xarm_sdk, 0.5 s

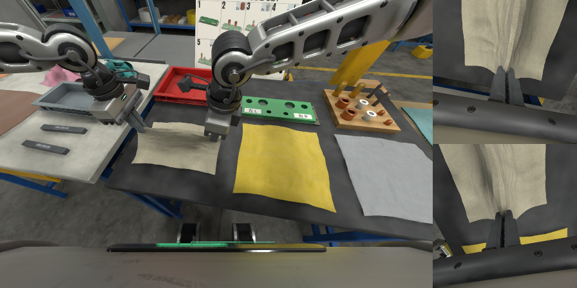R 358 5 890, 7 14 -99, 98 -17 4, 2. L 391 217 890, 2 -14 -99, -99 16 -4, 2. Base. Head 0 55. Camera 112 0 1204, 57 0 -82, 0 -100 0
right.set_servo_cartesian([358.0, 4.9, 890.5, 177.6, -8.3, 80.6])
right.set_gripper_position(18)
left.set_servo_cartesian([390.8, 216.8, 889.9, -177.6, -7.9, -99.7])
left.set_gripper_position(18)
base.move(0.0, 0.0, 0.0)
head.move(0.0, 54.9)

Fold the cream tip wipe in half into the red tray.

right.set_servo_cartesian([385.3, 2.7, 952.8, 166.8, -7.8, 82.1])
right.set_gripper_position(10)
left.set_servo_cartesian([418.8, 215.1, 952.0, -167.1, -7.7, -101.2])
left.set_gripper_position(1)
base.move(-0.2, 0.0, 0.0)
